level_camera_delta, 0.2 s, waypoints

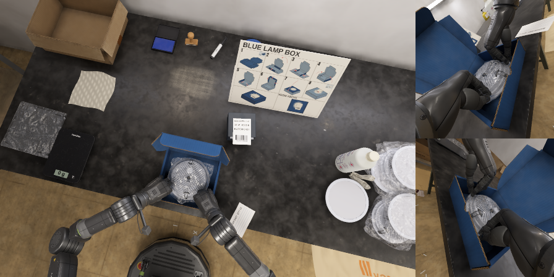R -27 1080 -6, -8 99 14, -52 -16 84, 0, tips 14 44 125, 21 53 126, 2 48 126, -13 47 122, -27 49 109. L -161 1058 32, 12 98 16, -84 19 -51, 0, tips 16 -44 124, 23 -54 127, 3 -46 125, -12 -47 121, -37 -49 109. Base. Camera 1113, 0 97 23, 100 0 0

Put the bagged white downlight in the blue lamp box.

R501500502500500500501t505532485i498478491m503491495l500500500 L501523494491501499500t503472486i495522490m503507495r500500500l510500500 B500500500
